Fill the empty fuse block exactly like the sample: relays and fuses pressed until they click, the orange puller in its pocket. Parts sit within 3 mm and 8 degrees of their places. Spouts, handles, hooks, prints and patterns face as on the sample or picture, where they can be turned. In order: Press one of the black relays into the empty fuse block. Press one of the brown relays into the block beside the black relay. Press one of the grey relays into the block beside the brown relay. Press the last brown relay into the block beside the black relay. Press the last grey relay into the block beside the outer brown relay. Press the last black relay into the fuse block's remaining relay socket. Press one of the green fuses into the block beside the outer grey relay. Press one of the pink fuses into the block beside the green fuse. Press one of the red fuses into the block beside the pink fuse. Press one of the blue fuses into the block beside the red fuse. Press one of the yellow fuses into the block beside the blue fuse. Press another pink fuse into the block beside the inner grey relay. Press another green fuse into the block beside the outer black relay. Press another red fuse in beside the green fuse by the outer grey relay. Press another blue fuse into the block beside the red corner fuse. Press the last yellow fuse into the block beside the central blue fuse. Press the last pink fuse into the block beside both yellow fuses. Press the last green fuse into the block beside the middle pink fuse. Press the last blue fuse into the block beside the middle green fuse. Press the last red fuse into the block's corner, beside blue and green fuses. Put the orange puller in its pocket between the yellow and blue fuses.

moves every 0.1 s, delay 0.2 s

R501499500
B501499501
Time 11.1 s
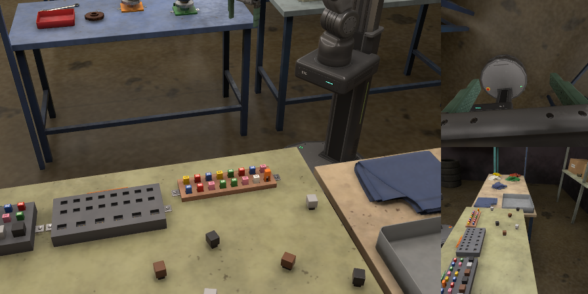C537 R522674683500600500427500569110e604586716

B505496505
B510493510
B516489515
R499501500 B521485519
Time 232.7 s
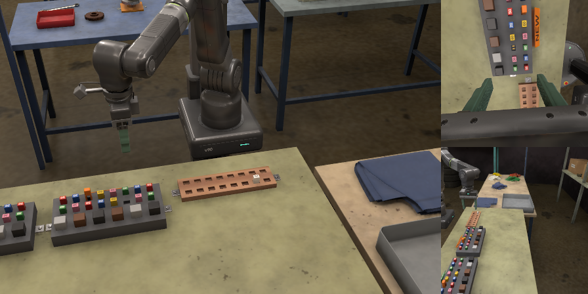C537 R440679499500600499478501597070e487592575

hold
hold
hold
hold
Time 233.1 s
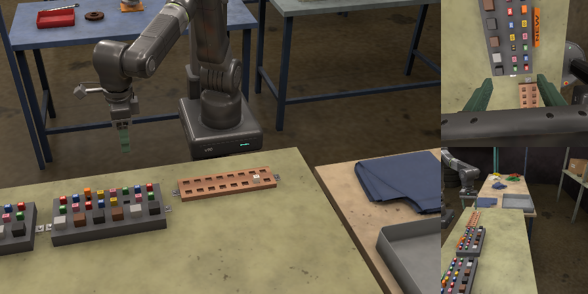C537 R440679499500600499478501597070e487592575

done
